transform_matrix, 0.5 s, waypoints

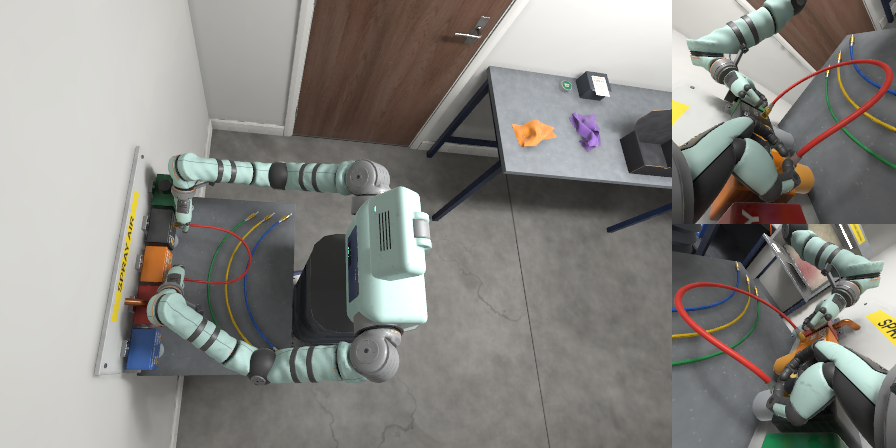R 562 -162 162, 13 4 -99, 3 100 5, 2, tips 16 28 90, 16 48 93, 5 38 52. L 562 15 164, 13 -5 -99, -3 100 -5, 2, tips 15 -28 89, 15 -48 92, 5 -38 53. Base. Camera 334 251 1391, -18 -33 -93, -98 1 19
right matrix: -0.991 0.030 0.129 0.562 0.036 0.998 0.045 -0.162 -0.127 0.049 -0.991 0.162; gripper: 0.002; thumb: 0.016 0.028 0.090; index: 0.016 0.048 0.093; middle: 0.005 0.038 0.052
left matrix: -0.991 -0.028 0.128 0.562 -0.034 0.998 -0.046 0.015 -0.126 -0.050 -0.991 0.164; gripper: 0.002; thumb: 0.015 -0.028 0.089; index: 0.015 -0.048 0.092; middle: 0.005 -0.038 0.053
base: 0.000 0.000 0.000

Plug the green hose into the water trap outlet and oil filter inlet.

right matrix: -0.854 0.501 0.137 0.490 0.504 0.864 -0.018 -0.194 -0.127 0.054 -0.990 0.182; gripper: 0.020; thumb: 0.014 0.017 0.091; index: 0.014 0.062 0.092; middle: 0.005 0.037 0.061
left matrix: -0.859 -0.492 0.137 0.494 -0.494 0.869 0.023 0.082 -0.131 -0.048 -0.990 0.183; gripper: 0.020; thumb: 0.014 -0.016 0.091; index: 0.014 -0.061 0.091; middle: 0.005 -0.036 0.061
